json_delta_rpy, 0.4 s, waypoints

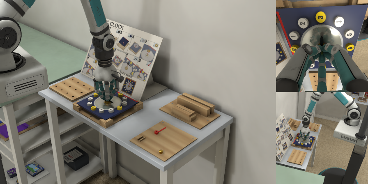R 484 79 64, 0 0 -100, -69 73 0, 8, tips 0 -11 147, 12 -4 148, 7 9 147, -7 10 147, -12 -4 147. Base. Camera -260 -1207 923, 50 71 -49, 81 -58 -1

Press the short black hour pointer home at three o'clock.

{"arm": {"position": {"x": -0.5, "y": -0.1, "z": -0.6}, "rotation": {"roll": 0.2, "pitch": 0.2, "yaw": -0.5}, "grip": 0.10, "thumb": {"thumb_x": 0.0, "thumb_y": -6.6, "thumb_z": -1.4}, "index": {"index_x": 4.7, "index_y": -1.6, "index_z": -2.9}, "middle": {"middle_x": 3.1, "middle_y": 5.2, "middle_z": -2.1}, "ring": {"ring_x": -3.3, "ring_y": 4.2, "ring_z": -2.2}, "little": {"little_x": -4.6, "little_y": -1.4, "little_z": -2.1}}}
